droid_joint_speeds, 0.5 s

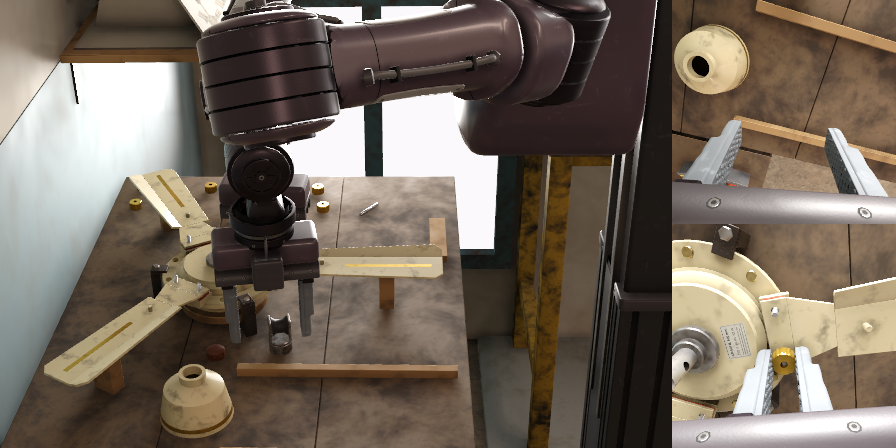R joints 81 27 -107 107 -72 -14 84, 376 -71 79, 0 0 -100, -100 8 0, 18. L joints 105 45 -124 128 -65 -6 -91, 346 170 142, 0 -1 -100, -98 -18 0, 67. Torso joints 800. Base. Camera 196 1172 861, 6 -86 -50, -100 -5 -3

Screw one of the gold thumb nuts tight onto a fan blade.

[-0.01, 0.01, 0.02, 0.01, -0.01, -0.01, 2.06, 0.90, 0.01, 0.00, 0.00, 0.00, 0.00, 0.01, 0.00, 0.39, -0.002, 0.000, 0.000, 0.000]
